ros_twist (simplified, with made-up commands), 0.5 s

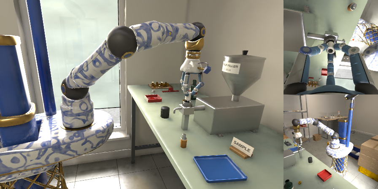R 512 -210 186, 0 1 -100, -85 53 1, 19, tips 0 -18 146, 15 8 146, -16 8 146. Base. Camera 16 -754 396, 42 86 -30, 90 -43 2

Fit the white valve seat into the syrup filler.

twist: {linear: {x: 0.001, y: -0.001, z: -0.024}, angular: {x: 0.00, y: 0.00, z: 0.00}}
gripper: {position: 0.004}
thumb: {thumb_x: 0.000, thumb_y: 0.000, thumb_z: 0.000}
index: {index_x: 0.000, index_y: 0.000, index_z: 0.000}
middle: {middle_x: 0.000, middle_y: 0.000, middle_z: 0.000}
cmd_vel: {linear: {x: 0.000, y: 0.000}, angular: {z: 0.000}}
